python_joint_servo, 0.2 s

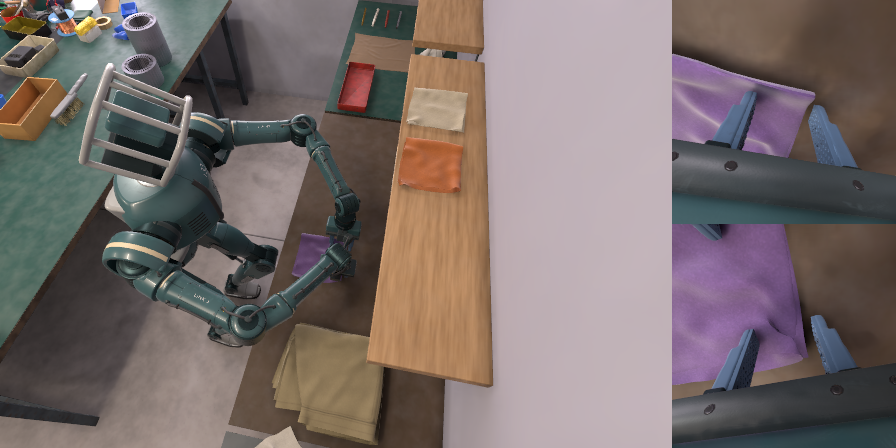R joints 81 19 -91 75 92 -76 -35, 517 -33 798, -5 21 -98, 100 0 -5, 54. L joints 85 23 -97 78 96 -74 -36, 514 69 798, -6 -16 -99, 100 0 -6, 54. Torso joints 308. Base. Camera 598 -537 1929, -9 52 -85, 99 17 0
right.servo_j([1.412, 0.337, -1.590, 1.311, 1.605, -1.319, -0.610])
right.gripper.move(0.054)
left.servo_j([1.487, 0.409, -1.701, 1.366, 1.671, -1.297, -0.635])
left.gripper.move(0.054)
torso.move(0.308)
base.move(0.000, 0.000, 0.000)

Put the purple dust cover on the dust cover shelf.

right.servo_j([1.407, 0.337, -1.591, 1.309, 1.603, -1.315, -0.612])
left.servo_j([1.483, 0.409, -1.702, 1.364, 1.669, -1.294, -0.637])
